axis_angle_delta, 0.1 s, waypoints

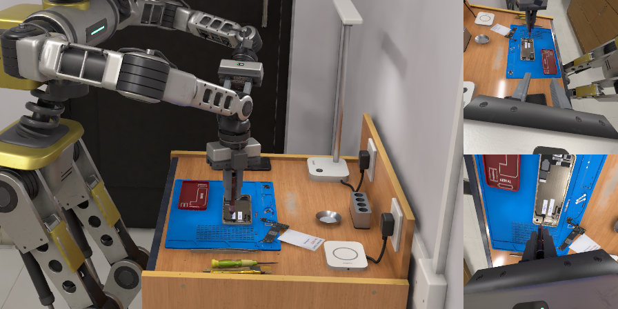R 455 -80 80, 0 0 -100, 82 57 0, 11. L 380 235 184, 0 -80 -60, -100 0 0, 40. Base. Camera 797 -1607 825, -20 90 -38, 97 23 3

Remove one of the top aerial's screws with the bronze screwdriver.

right position: -0.1 0.0 -0.2; rotation: 0.00 0.00 1.00 40.5; gripper: 0.0
left position: 0.0 0.0 -0.1; rotation: 0.76 0.10 -0.65 0.9
